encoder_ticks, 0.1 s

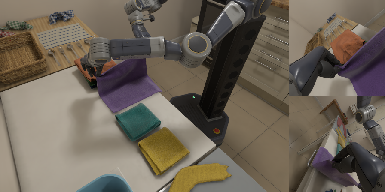R joints 37 53 -77 95 89 -62 -68, 436 28 905, 23 31 -92, -30 92 24, 0, tips 15 39 125, 21 53 126, 5 52 127, -13 48 122, -28 49 110. L joints 18 73 -64 34 100 -70 -71, 667 102 902, 6 -12 -99, -27 95 -13, 0, tips 13 -41 123, 22 -49 125, 4 -47 126, -12 -47 122, -27 -83 110. Torso joints 561. Base. Camera 651 783 1415, -20 -67 -71, -96 28 0
2469,2648,1167,3128,3063,1338,1274,0,15,39,125,21,53,126,5,52,127,-13,48,122,-28,49,110,2258,2880,1321,2434,3189,1254,1240,0,13,-41,123,22,-49,125,4,-47,126,-12,-47,122,-27,-83,110,561,0,0,2048

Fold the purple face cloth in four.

2483,2642,1161,3125,3067,1336,1258,0,22,85,96,18,24,111,5,36,117,-12,47,122,-28,50,110,2244,2881,1320,2420,3185,1264,1241,0,22,-81,98,18,-23,111,5,-35,118,-13,-46,122,-27,-84,110,559,0,0,2048
